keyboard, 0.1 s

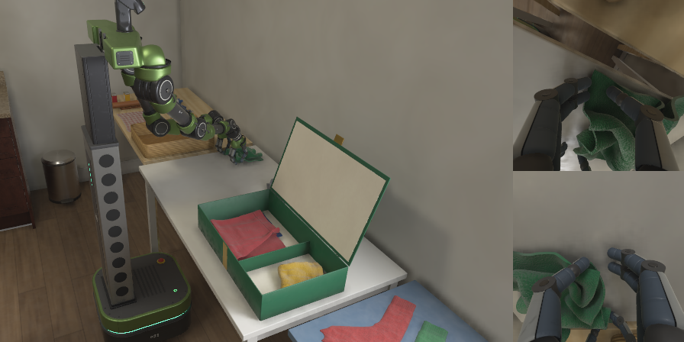R -51 1161 2292, 1 100 0, -86 1 -52, 26, tips 0 -22 146, 12 21 147, -12 21 147. L -140 1165 2432, 1 100 0, 67 -1 75, 22, tips 0 20 146, 12 -18 147, -12 -19 147. Base. Camera 1185, 2 47 88, 100 -5 0

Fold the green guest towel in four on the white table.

L> x9 thumb 0 -1 0 index 0 1 0 middle 0 1 0
